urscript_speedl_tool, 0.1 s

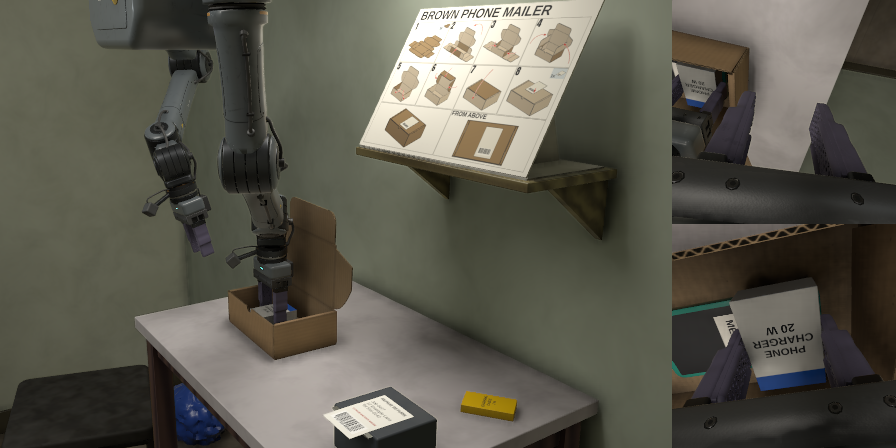R -140 583 1443, 0 100 0, -52 0 85, 60. L -305 454 1512, 26 96 6, -51 8 86, 50. Base. Camera 616, 0 25 97, 100 0 0

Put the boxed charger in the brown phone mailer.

speedl(in_tool([0.000, 0.000, 0.000, 0.00, 0.00, 0.09]), a=5) # right
rq_move(55) # right
speedl(in_tool([0.000, 0.000, 0.000, 0.00, 0.00, 0.00]), a=5) # left
rq_move(120) # left
set_base([0.000, 0.000, 0.00])
